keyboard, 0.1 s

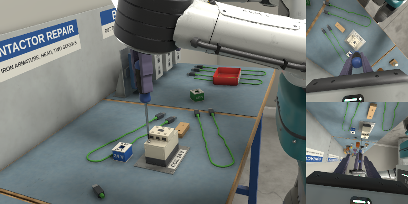R 25 219 904, -40 42 -81, 90 0 -44, 55. L -42 261 704, 0 100 0, 45 0 -90, 29. Base. Camera 478, -3 40 92, 100 7 0

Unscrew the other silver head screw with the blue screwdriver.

L> e13 x29
